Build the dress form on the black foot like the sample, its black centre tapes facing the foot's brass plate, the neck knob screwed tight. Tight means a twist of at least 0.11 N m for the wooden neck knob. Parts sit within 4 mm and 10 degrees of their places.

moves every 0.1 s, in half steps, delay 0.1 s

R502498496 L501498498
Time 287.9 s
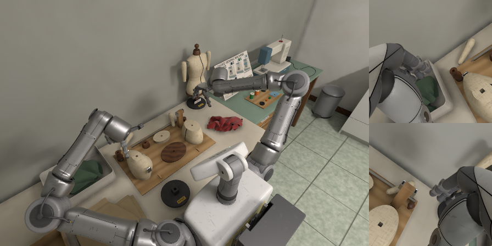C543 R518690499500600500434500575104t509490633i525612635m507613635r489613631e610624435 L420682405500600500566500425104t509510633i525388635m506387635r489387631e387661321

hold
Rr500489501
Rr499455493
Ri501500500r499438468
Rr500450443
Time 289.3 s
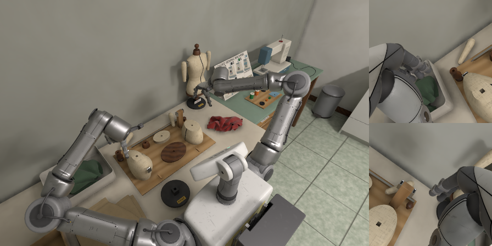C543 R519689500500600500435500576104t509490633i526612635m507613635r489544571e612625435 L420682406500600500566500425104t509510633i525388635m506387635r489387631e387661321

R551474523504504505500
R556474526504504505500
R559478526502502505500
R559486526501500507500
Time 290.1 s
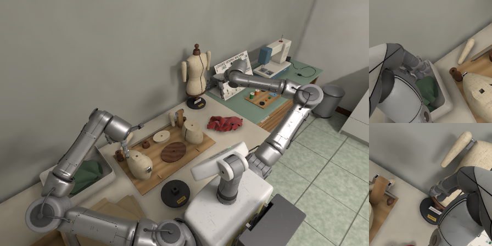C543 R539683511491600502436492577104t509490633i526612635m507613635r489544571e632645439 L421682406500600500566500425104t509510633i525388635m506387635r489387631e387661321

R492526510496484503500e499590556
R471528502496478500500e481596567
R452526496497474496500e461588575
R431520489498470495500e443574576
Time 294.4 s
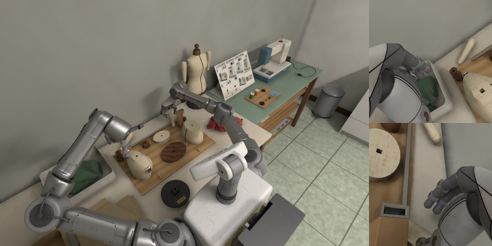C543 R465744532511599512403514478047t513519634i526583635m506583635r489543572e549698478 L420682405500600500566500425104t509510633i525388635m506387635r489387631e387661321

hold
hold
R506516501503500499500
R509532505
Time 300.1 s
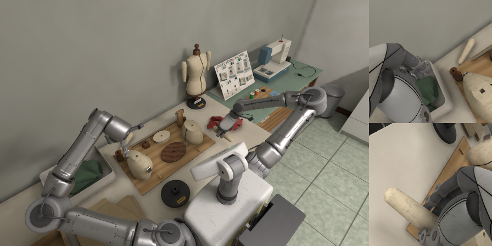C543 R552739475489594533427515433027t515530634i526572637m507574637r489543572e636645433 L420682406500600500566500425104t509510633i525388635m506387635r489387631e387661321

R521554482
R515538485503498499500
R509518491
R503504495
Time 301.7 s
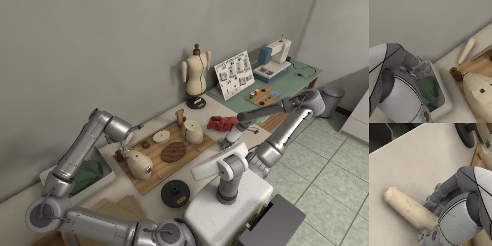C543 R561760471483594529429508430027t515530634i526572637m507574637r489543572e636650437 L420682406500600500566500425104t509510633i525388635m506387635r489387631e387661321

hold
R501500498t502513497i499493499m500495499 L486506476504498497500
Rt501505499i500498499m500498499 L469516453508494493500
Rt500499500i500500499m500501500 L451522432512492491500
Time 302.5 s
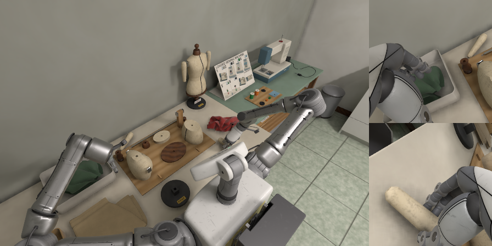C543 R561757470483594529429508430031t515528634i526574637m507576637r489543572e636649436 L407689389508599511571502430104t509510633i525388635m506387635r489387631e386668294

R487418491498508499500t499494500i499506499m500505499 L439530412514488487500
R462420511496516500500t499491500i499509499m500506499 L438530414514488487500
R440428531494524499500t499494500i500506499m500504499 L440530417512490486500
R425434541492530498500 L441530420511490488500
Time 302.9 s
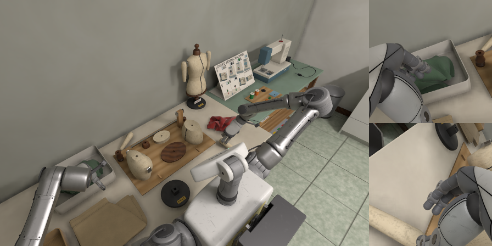C543 R557741470486595528424508436044t514521634i525582636m507582636r489543572e637642429 L395695371516596521577502436104t509510633i525388635m506387635r489387631e396667263

R422434542493530501500 L445530422513490489500
R425434541493530501500i500499500 L451526427512490491500e598418442
R425434541493530501500m500499500 L454520434512490491500e570450463
R422436542494530499500 L461518447511492492500
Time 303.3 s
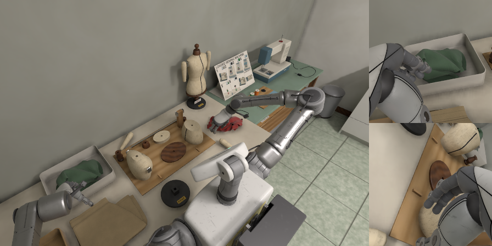C543 R542727479493597525412506453047t513519634i526582635m507583636r489543572e635647436 L384701357522593530581500441104t509510633i525388635m506387635r489387631e418649244

R421434544496530500500 L468516458507492495500
R421436544495532502500 L486508476
R420440543493534501500
R415452542493534501500 L503498499500500500500
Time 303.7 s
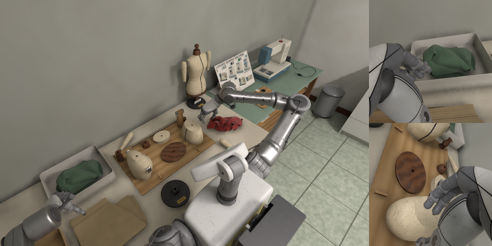C543 R525714488499598521404505473046t513519634i526582635m507582636r489543572e631666451 L379703350523591535583500444104t509510633i525388635m506387635r489387631e425646240

R411462542493536501500
R408476539495538502500
R410488535495538502500
R414502533496536503500
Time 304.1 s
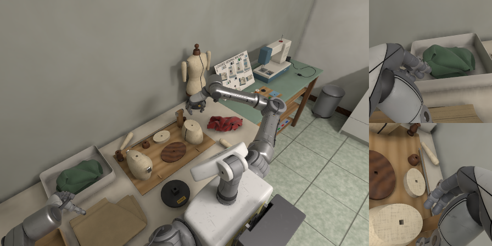C543 R507708497503599515400504499046t513519634i526582635m507582636r489543572e613683468 L379704350523591535583500444104t509510633i525388635m506387635r489387631e425646240

R416516532496536503500
R417530530495536504500
R417540527495536504500
R418550526497538505500
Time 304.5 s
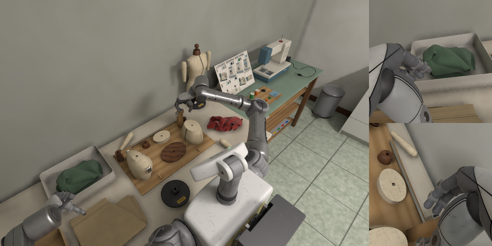C543 R490711503505599509403503524046t513519634i526582635m507582636r489543572e595690476 L379703350523591535583500444104t509510633i525388635m506387635r489387631e425646240

R418560526497538505500
R420564525497536505500
R421566523498536504500
R421566523498536504500
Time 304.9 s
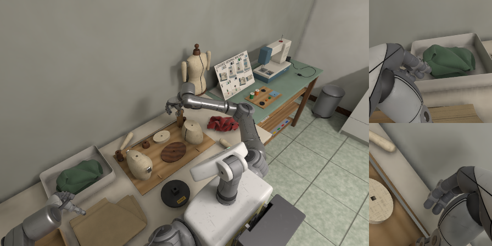C543 R472723509504600504413501549046t513519634i526582635m507582636r489543572e578698479 L379703350523591535583500444104t509510633i525388635m506387635r489387631e425646240

R421566523497536505500
R423566524499536506500
R429568521499534506500
R451570514500524504500
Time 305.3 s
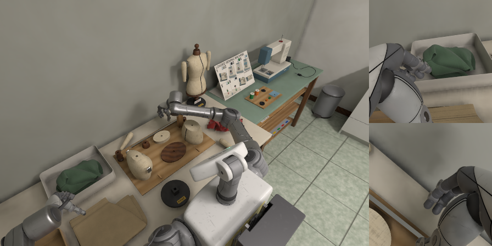C543 R456736514501600500429501570046t513519634i526582635m507582636r489543572e560707478 L379704350523591535583500444104t509510633i525388635m506387635r489387631e425646240

R475572509501512503500e470534488
R494564503e490526492
R502546501
R505526498500500500500
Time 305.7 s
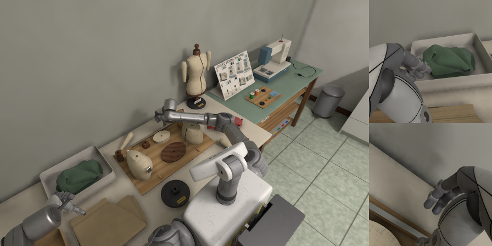C543 R450749515500600500435500576046t513519634i526582635m507582636r489543572e553714476 L379703350523591535583500444104t509510633i525388635m506387635r489387631e425645240

hold
R503500499
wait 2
L503498499
R504498502 L505498498
L507496499
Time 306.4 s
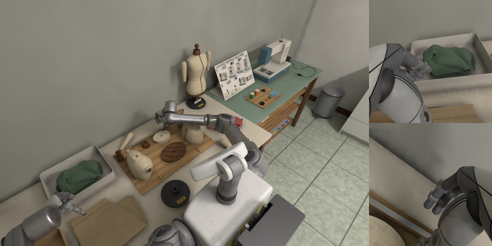C543 R450751515500600500435500576046t513519634i526582635m507582636r489543572e553715475 L379704350523591535583500444104t509510633i525388635m506387635r489387631e425645240

R504498502
hold
hold
hold
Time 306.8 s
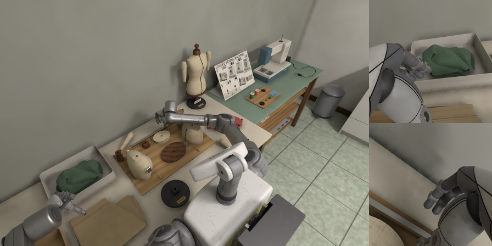C543 R450751516500600500435500576046t513519634i526582635m507582636r489543572e553715475 L379703350523591535583500444104t509510633i525388635m506387635r489387631e426645240

R503502499t501503500i500496500m500496500
R503506499t501507500i500493500m500492500
R503508499t502509500i500490500m500494500
R503508499t501509500i500495500m500494500 L503498499
R503508499t500503500i500496500m500495500
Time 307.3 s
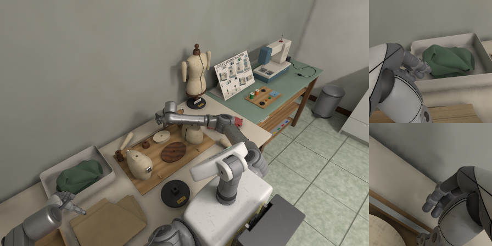C543 R450753516500600500435500576031t515527634i526573636m507575636r489543572e553716475 L379703350523591535583500444104t509510633i525388635m506387635r489387631e426645240

R503508499t500503500
R503508499t500505499i499495499m500497499r500500499
R503510499t500499500i500499500m500500499
R503520499t500500501
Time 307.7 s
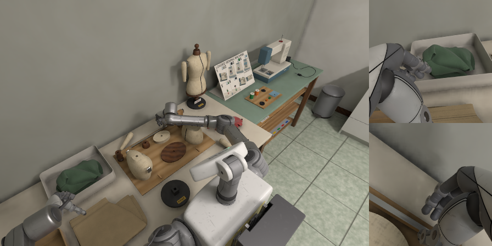C543 R450755515500600500435500576021t516532634i525569635m507569635r489543571e553717475 L379703350523591535583500444104t509510633i525388635m506387635r489387631e426645240

R503528499m500501500
R503530499t500501500
R503524499502500501500
R503514499
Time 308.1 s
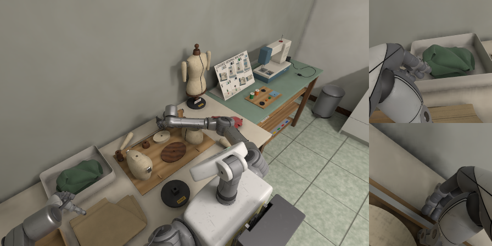C543 R450760515500600500435500576022t515531634i526570636m507570635r489543571e553720474 L379703350523591535583500444104t509510633i525388635m506387635r489387631e426645240

hold
hold
Rt500499500
Rt500501500i500498500m500499500
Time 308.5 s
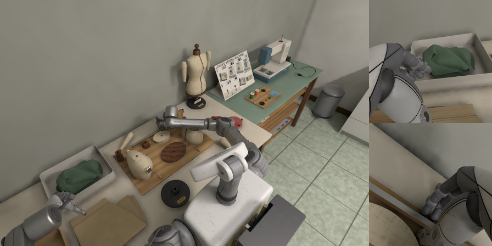C543 R450761515500600500435500576022t515531634i526570635m507570635r489543571e553721474 L379703350523591535583500444104t509510633i525388635m506387635r489387631e426645240

Rt501504500i500495500m500496500
Ri500495500
Rt501505500i500494499m500496500
Rt501505500i500494500m500496501
Rt501506500m500496501
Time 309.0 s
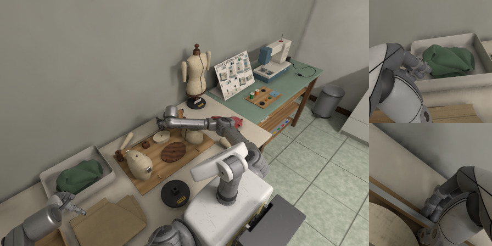C543 R450761515500600500435500576017t516532634i526564635m507566635r489543571e553720474 L379703350523591535583500444104t509510633i525388635m506387635r489387631e425645240

Rt501507500i500501500m500495500
Rt501508499m500494499
Rt502510499m500494500
Rt502509499m500499500
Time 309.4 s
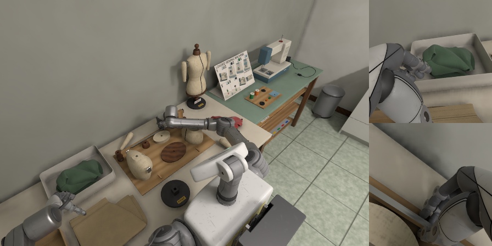C543 R450760515500600500435500576011t516535635i526563635m507560635r489543571e553720474 L379703350523591535583500444104t509510633i525388635m506387635r489387631e425645240

Rt501511497i499496499m500497498
Rt503525490i498489496m499490494r500501498
Rt505537482i497484493m498483490r500500497
Rt505539480i497484493m498480489r500500497
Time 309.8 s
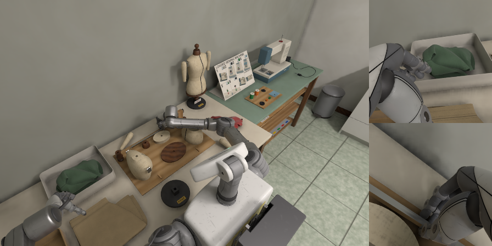C543 R450761515500600500435500576005t516538635i525560635m507559635r489544570e553720474 L379703350523591535583500444104t509510633i525388635m506387635r489387631e425645240

Rt505538481m496480489r500500497
Rt505538481r500500497
Rt505538481r500500497
Rt505538481r500501497
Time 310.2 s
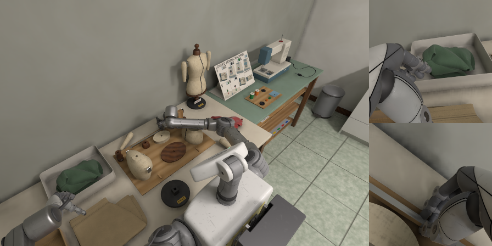C543 R450761515500600500435500576004t517539634i525559634m508559635r489544566e553720474 L379703350523591535583500444104t509510633i525388635m506387635r489387631e425645240

Rt505538480r500501497
Rt508537481r500497499
Rm497480488
hold
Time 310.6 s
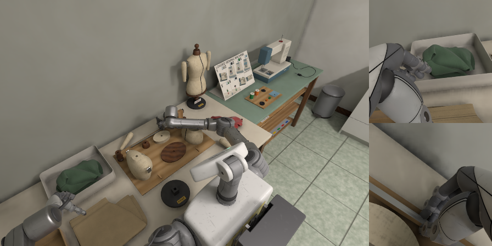C543 R450761515500600500435500576004t517539634i526560634m508559635r489544563e553721474 L379703350523591535583500444104t509510633i525388635m506387635r489387631e425645240

hold
hold
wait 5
R504498500
R504490500
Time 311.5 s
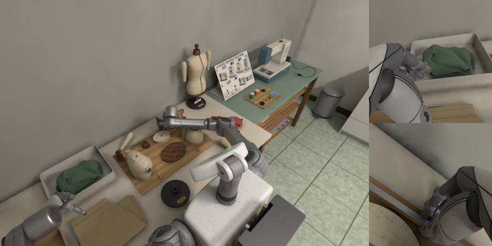C543 R450761515500600500434500576004t517540634i525560634m506559635r489541563e553721474 L379703350523591535583500444104t509510633i525388635m506387635r489387631e426645240

R502478501
R503464499
R503454499
R503448499
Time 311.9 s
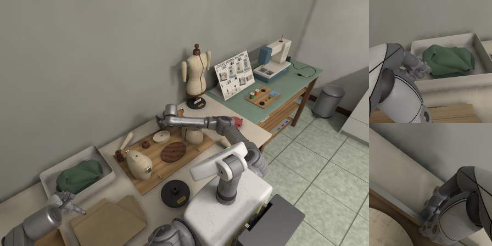C543 R450756515500600500435500576004t517540634i525560635m505559635r489541563e553719474 L379703350523591535583500444104t509510633i525388635m506387635r489387631e426645240

R501448498
R503454499
R503472499
R503488499t506526486m500479487
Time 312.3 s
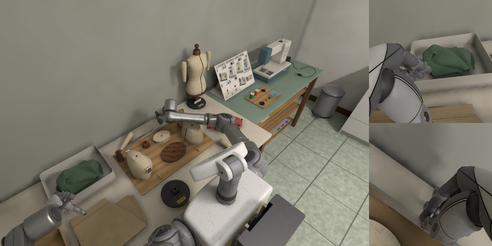C543 R450747515500600501435499576000t518548631i525556633m505559636r489541563e553714475 L379703350523591535583500444104t509510633i525388635m506387635r489387631e426645240

hold
Rt506528484m500481487
R502500501
R501506507500496500500
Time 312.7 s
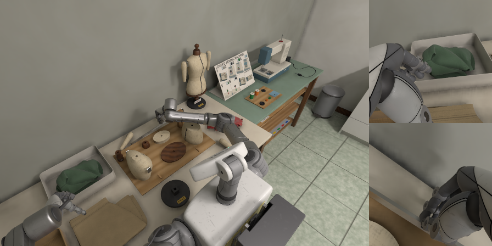C543 R450747515500600501435500576000t518548632i525556633m506559636r489541563e553714476 L379703350523591535583500444104t509510633i525388635m506387635r489387631e426645240

R497514514500492500500
R497518519500492500500
R497520519500492500500
R495520518499492502500
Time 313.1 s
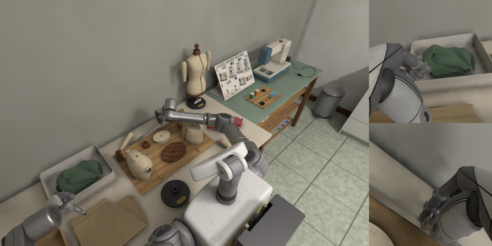C543 R449750518500600500431500573000t518548631i525556633m506559636r489541563e552714475 L379703350523591535583500444104t509510633i525388635m506387635r489387631e426645240

R494520515499492502500
R494520515502492501500e489498499
R494522515502492501500e488500498
R495520513502492501500
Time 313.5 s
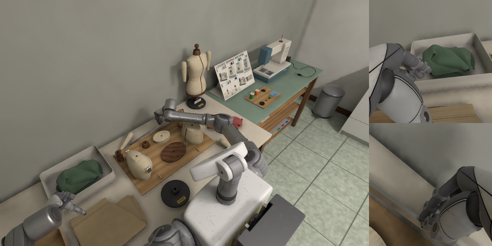C543 R447755522500600500427500568000t518548631i525556633m506559636r489541563e550715475 L379703350523591535583500444104t509510633i525388635m506387635r489387631e426645240

R496520511500494500500
R496516511500494500500
R495512509
R496508507502496501500
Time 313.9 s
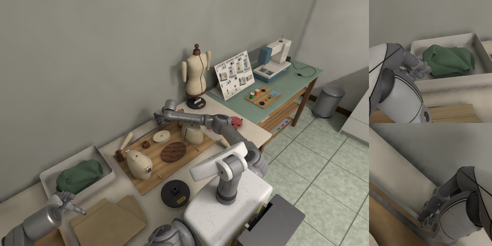C543 R446759524500600500424500565000t518548631i525556633m506559636r489541563e548716474 L379703350523591535583500444104t509510633i525388635m506387635r489387631e426645240

R499506506
R501504503500498500500
hold
hold
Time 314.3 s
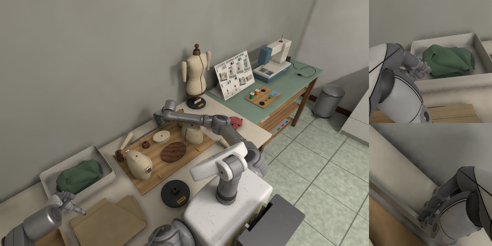C543 R445761525500600500423500563000t518548632i525556633m506559636r489541563e547716474 L379703350523591535583500444104t509510633i525388635m506387635r489387631e426645240

R499498506
R495498513
R493498517
R494498515
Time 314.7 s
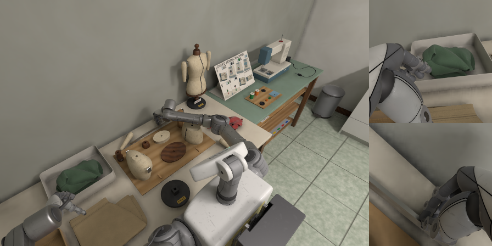C543 R444761527500600500423500563000t518548632i525556633m506559636r489541563e545716473 L379703350523591535583500444104t509510633i525388635m506387635r489387631e426645240

hold
R501498503
R503498499502500501500
hold
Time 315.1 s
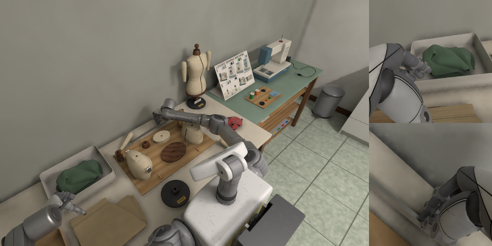C543 R443761529500600500423500563000t518548632i525556633m506559636r489541563e543715473 L379703350523591535583500444104t509510633i525388635m506387635r489387631e426645240

hold
Rt505522489i498491496m499485491
Rt501507497i500498499m500495497
Rt500498499i500502500m502501500
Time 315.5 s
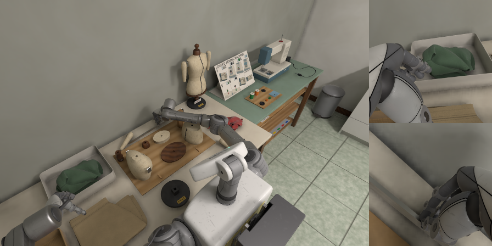C543 R443761529500600500423500563000t518548632i526556633m503558635r489541563e543715473 L379703350523591535583500444104t509510633i525388635m506387635r489387631e426645240

R502498501i500502500
Rt500498499i500502500m501502500
R503498499t499494501i500505501m500506500r500501503
Rt498489502i500510501m500508500r500501505
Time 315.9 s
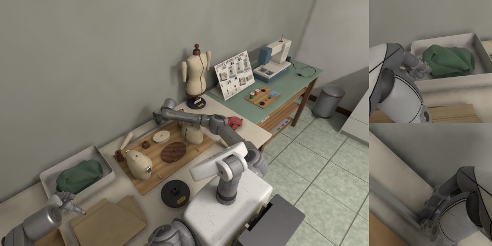C543 R443761529500600501423500563000t518545631i526559634m506560635r489541563e543715473 L379703350523591535583500444104t509510633i525388635m506387635r489387631e426645240

Rt498486503i500512502m500510500r500501505
Rt498489502i500510501m501508500r500501504
Ri500504500r500501503
hold
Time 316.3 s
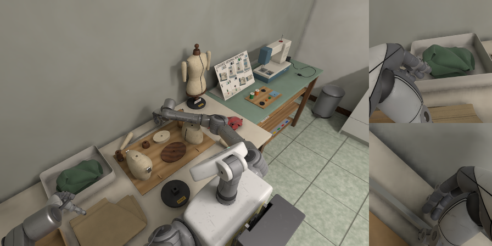C543 R443761529500600501423500563025t515531634i526573635m507571635r489543570e543715473 L379703350523591535583500444104t509510633i525388635m506387635r489387631e426645240

Ri500499500
hold
R503496499
R503494499
R497484496
R491478491500502500500
